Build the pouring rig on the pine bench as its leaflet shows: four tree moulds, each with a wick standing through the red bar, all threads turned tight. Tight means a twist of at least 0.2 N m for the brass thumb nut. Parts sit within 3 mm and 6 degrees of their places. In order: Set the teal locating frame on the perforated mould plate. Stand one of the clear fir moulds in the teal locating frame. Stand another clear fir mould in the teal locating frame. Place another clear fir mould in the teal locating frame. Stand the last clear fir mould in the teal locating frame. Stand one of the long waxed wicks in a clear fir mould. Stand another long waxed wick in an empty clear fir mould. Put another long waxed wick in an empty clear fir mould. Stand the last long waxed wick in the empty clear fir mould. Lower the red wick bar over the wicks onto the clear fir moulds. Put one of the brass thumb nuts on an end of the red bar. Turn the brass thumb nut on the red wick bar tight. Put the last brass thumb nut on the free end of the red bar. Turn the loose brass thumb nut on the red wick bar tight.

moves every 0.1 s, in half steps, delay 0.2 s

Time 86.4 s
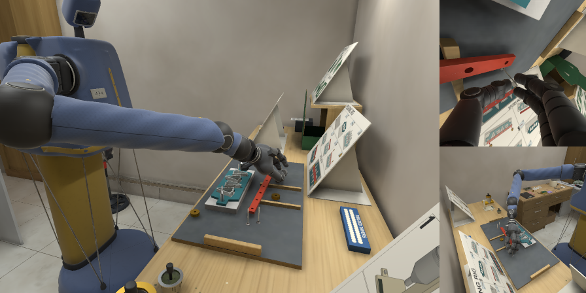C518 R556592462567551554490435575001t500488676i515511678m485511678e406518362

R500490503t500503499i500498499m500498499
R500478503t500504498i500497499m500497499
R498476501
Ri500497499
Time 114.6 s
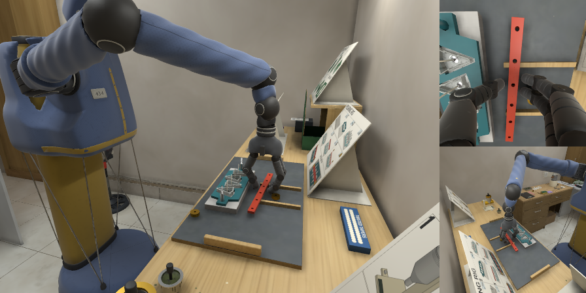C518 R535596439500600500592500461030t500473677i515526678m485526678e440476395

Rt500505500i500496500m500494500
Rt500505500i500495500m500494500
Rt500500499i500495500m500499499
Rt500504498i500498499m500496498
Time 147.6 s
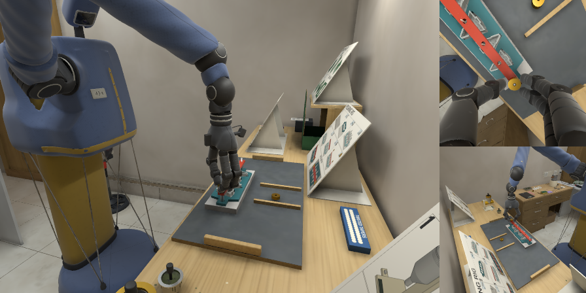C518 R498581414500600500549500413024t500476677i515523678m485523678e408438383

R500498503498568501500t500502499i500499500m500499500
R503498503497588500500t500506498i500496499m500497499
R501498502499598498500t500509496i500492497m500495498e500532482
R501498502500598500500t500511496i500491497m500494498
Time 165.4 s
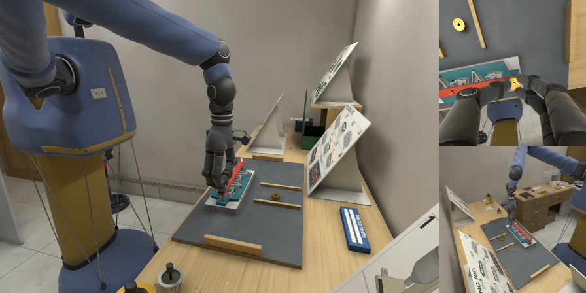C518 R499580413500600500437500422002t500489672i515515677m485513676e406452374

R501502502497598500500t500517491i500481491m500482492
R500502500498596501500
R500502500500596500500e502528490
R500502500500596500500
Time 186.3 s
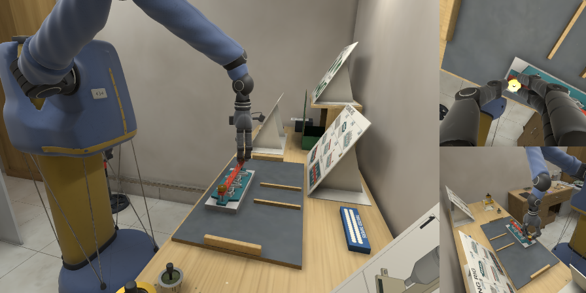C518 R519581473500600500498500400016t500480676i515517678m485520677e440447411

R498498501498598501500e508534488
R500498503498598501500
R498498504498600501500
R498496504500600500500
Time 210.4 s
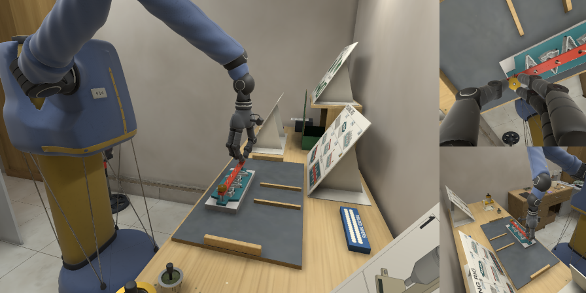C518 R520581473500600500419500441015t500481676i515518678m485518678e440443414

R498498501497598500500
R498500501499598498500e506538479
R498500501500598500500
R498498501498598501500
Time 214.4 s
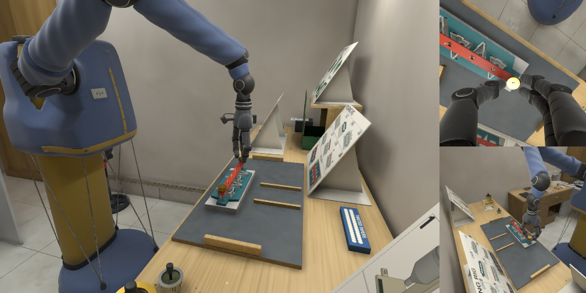C518 R519580472500600500474500597026t500475677i515524678m485523678e440451408

R500498503500402500500
R500496503502402499500e499470527
R499498506502402499500
R499496506502400499500
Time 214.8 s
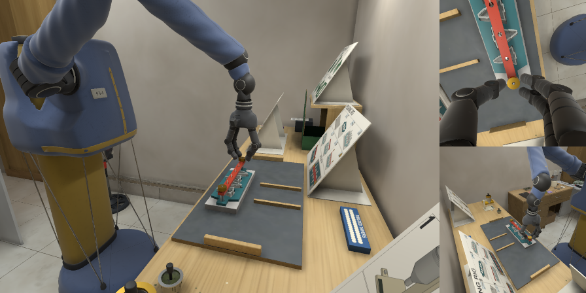C518 R520580472499600500415499553026t500475677i515524678m485523678e440443414

R498498504500398500500e500470534
R497496503500398500500
R497496505502398499500e500468537
R498496504502398499500
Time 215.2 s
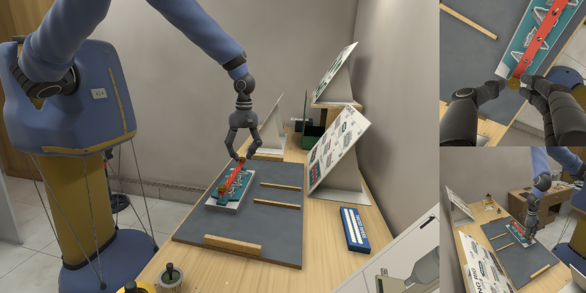C518 R520581472500600499402499479026t500475677i515524678m485523678e440435422

R497498503502396499500
R497498503502396499500e499474540
R495498504502398499500
R497496503502400499500
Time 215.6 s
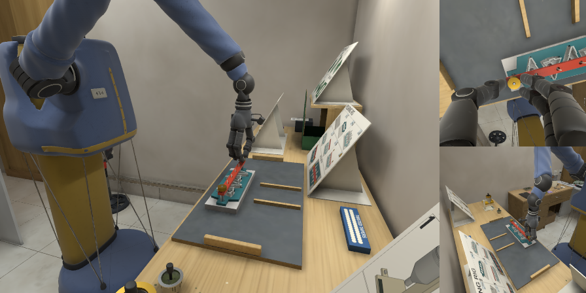C518 R519581473500600500446500416026t500475677i515524678m485523678e439428430

R496496501500404500500e502486527
R496496501500406500500e502496512
R496500501502406499500e503506497
R497500500502412499500e503508495
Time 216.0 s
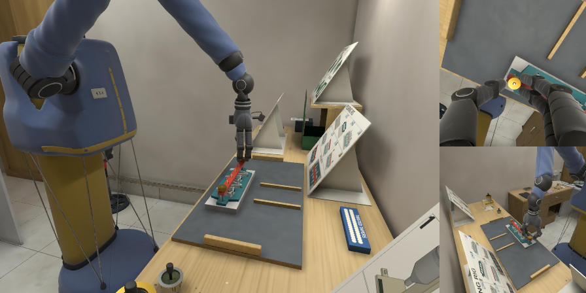C518 R519580473500600500518500402026t500475677i515524678m485523678e438422438

R498500501500428500500e505508496
R498500504500448500500e506510498
R498500504500472500500
hold
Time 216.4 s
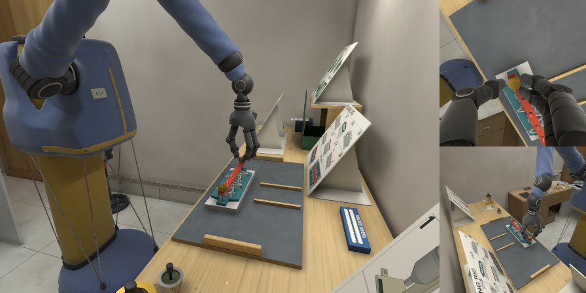C518 R519581473500600500571500429026t500475677i515524678m485523678e438422438

hold
Rt500505500i500495500m500495500
hold
Rt500505500i500495500
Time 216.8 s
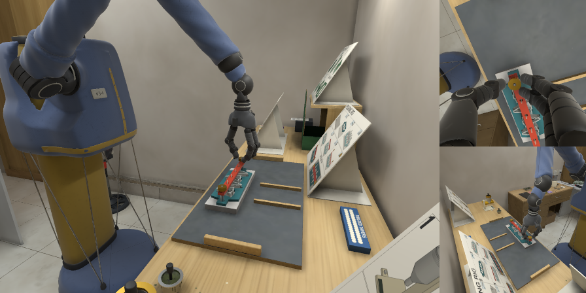C518 R519581473500600500576500435026t500475677i515524678m485523678e438422438

Rt500505500i500499500m500501500
Rt500506498i500495498m500495498
Rt500516493i500486495m500486495
Rt500525487i500478491m500478491
Rt500527486i500477490m500477490
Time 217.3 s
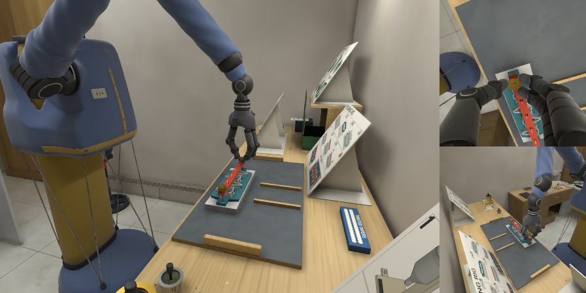C518 R518581473500600500576500435017t500481677i515520678m485520678e438422438

R498496501500502500500i500477490m500477490
R498496501500506500500m500477491e504514483
R500500503499514498500t500523489e507524471
R498504504500522500500i500483493m500482493e511536460
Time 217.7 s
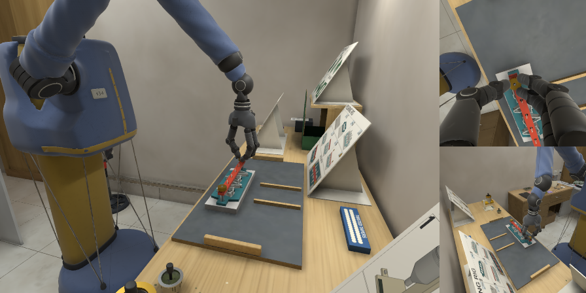C518 R519580473500600500575500434002t500490672i515515676m485515676e438422438

R498504504500536500500e511550441
R498504504500564500500t500518491i500482492m500482492e512568427
R498504504500590500500
R501504504500600500500
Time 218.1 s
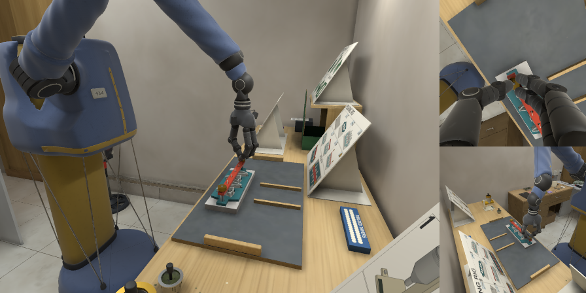C518 R519580473500600500558500418002t500490673i515514677m485515677e438427429

R501504504498602501500
R501504504498602501500
R501504504497602500500
R500504503499604498500
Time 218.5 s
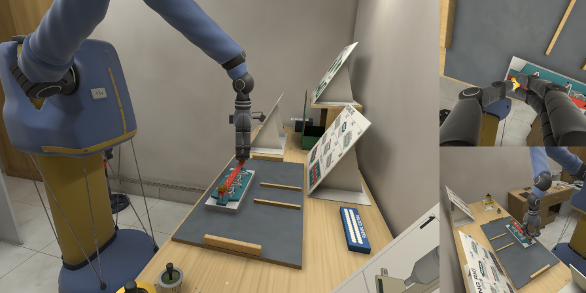C518 R519580473500600500487500401002t500490673i515515677m485515677e439437419

R500504503500602500500e508542475
R501502502498602501500
R500502503498602501500
R500502503498602501500
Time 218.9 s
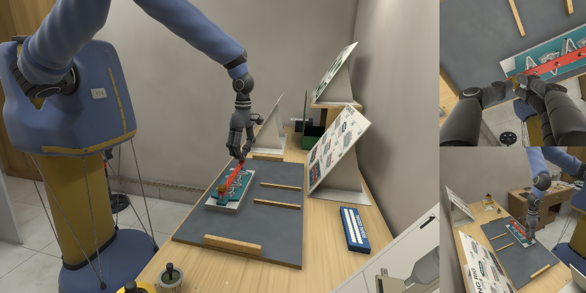C518 R519580472500600500422500438002t500490673i515515677m485515677e440446412

R500502503500602500500e509540482
R500502503500602500500
R500502503500600503500
R500502503500598503500e507538486
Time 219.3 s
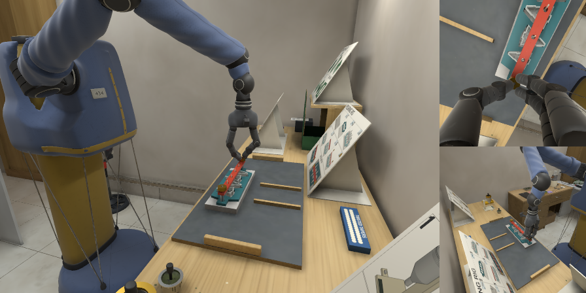C518 R520580472501600500400501510002t500490673i515515677m485515677e441453407

R500502503500598500500
R500504503500598500500
R500504503501598502500e504536486
R500504503501598502500
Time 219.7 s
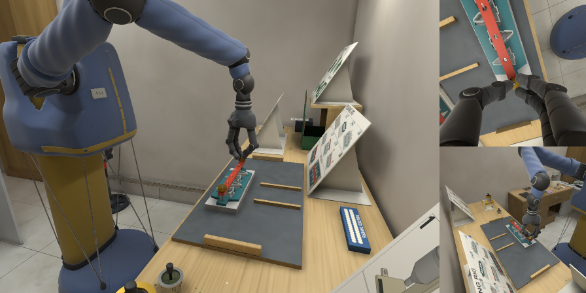C518 R519580472500600500433500575002t500490673i515515677m485515677e442460404

R498504504500598500500
R500504503500598500500e504534489
R500504503501584502500e500508497
R500504503500566500500e498480507
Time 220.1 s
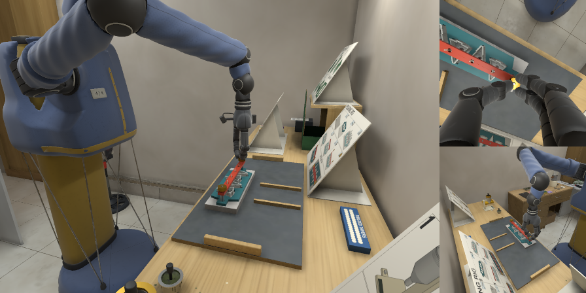C518 R519580471500600500500500600002t500490673i515515677m485515677e442467401

R500504503500556500500e496468511
R500504503502554499500
R500504503502554499500e499506496
R500504503502554499500e500500500
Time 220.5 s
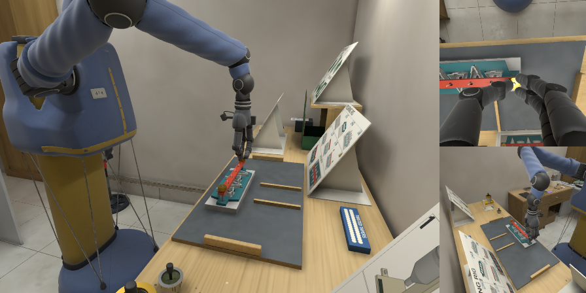C518 R519580472499600500547501588002t500490673i515514677m485515677e442462403

R500504503500554500500
R500504503500554500500e502510496
R500504503502540499500e499500498
R501506502500520497500
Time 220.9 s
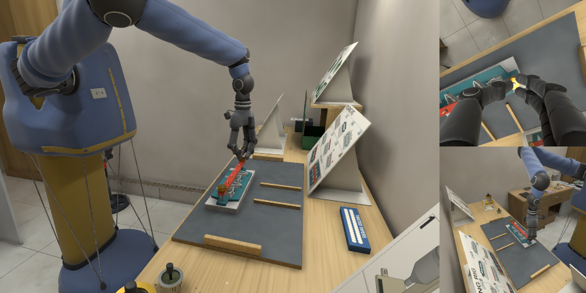C518 R518580472499600500577501564002t500490673i515514677m485515677e442462403

hold
hold
Rt500517491i500484492
Rt500507496i500493495m500490495
Rt500491502i500506500m500504500
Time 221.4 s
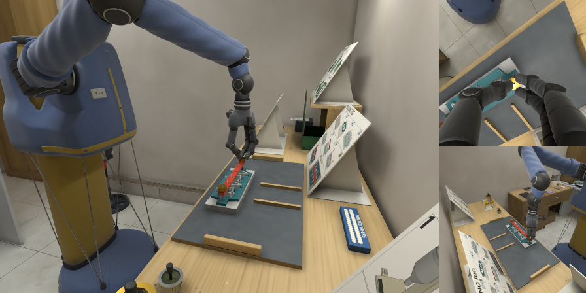C518 R518580472499600500584501555002t500490673i515513677m485516677e441461403

Rt500482504i500514501m500511501
Rt500480505i500516502m500514502
Rt500478505i500511501
Rt500481504m500504500
R497496503t500496501i500501500
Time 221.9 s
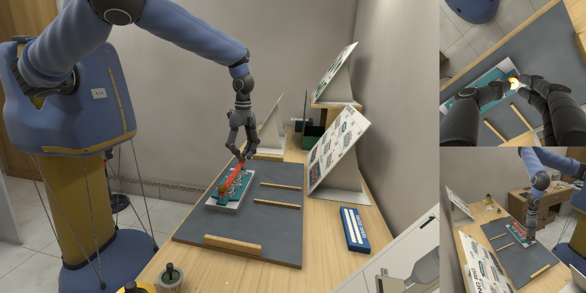C518 R519580472500600500584500554020t500481674i515524677m485524678e441461403

R498488504t500503500m500499500
R498470504t500506499i500499500
R496452501
R492440496496494495500
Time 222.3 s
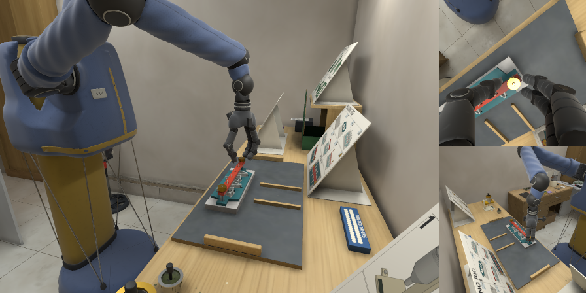C518 R519581472500600500585500553039t500467677i515528678m485528678e441461402

R485440492491488486500
R474446485488478476500e454452473
R465456477484470469500
R461464475482468466500
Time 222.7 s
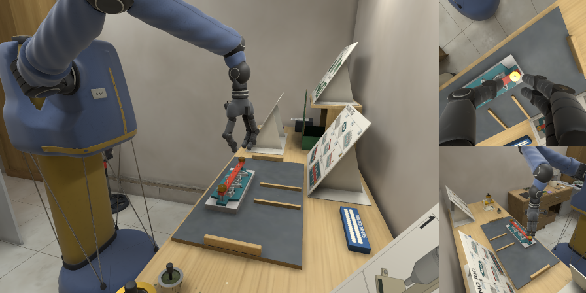C518 R517569470505600497582497557035t500470676i515528678m485528678e436454401

R461470475480468467500
R463472474480468467500
R464472473482468466500e438486450
R461470472482468466500
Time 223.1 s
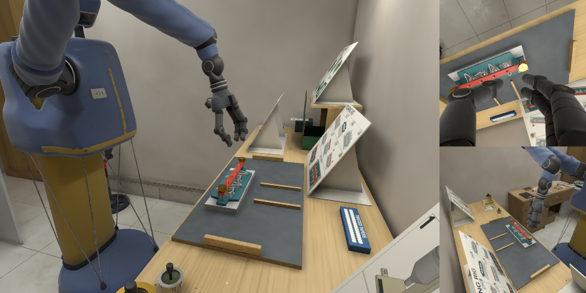C518 R510561465531594489564488576035t500471676i515527678m485528678e424445392

R463470474482470466500
R466476479483472470500
R472480482487478475500
R483484489490484482500
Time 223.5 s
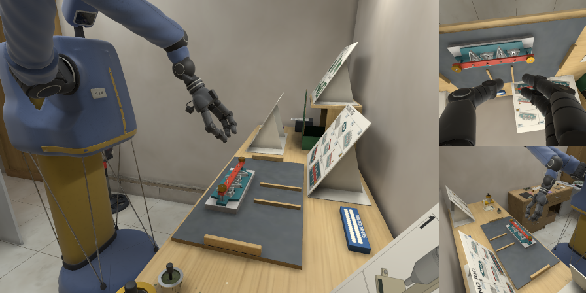C518 R503555458557581487541486590034t500471676i515527678m485527678e409442381

R489490493494490490500
hold
hold
hold
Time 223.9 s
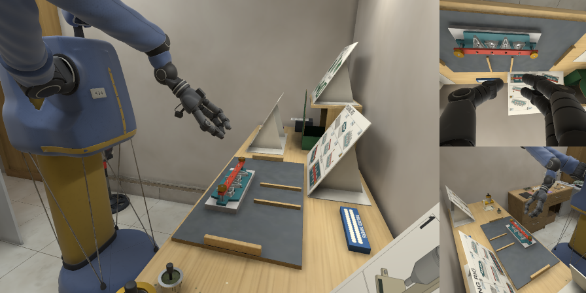C518 R499551455569571489526489596034t500471676i515527678m485527678e401446373

hold
hold
hold
hold
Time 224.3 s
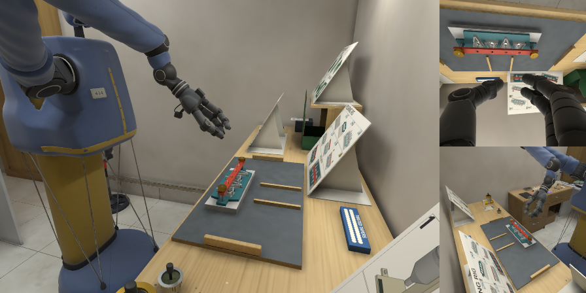C518 R499551455570571489526489596034t500471676i515527678m485527678e400446373

hold
hold
hold
hold
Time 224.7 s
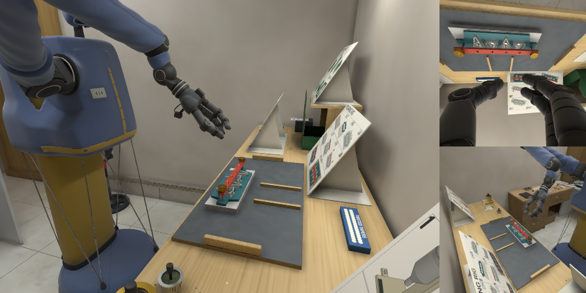C518 R499551455569571489526489596034t500471676i515527678m485527678e400446373

hold
hold
hold
hold
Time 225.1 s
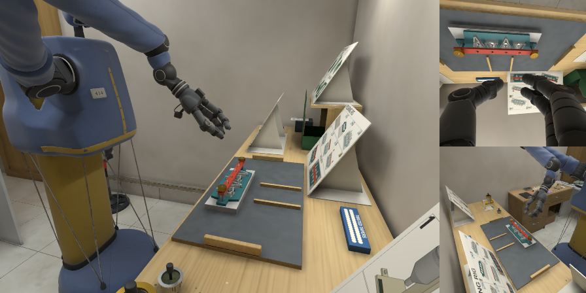C518 R499551455569571489526489596034t500471676i515527678m485527678e400446373

done
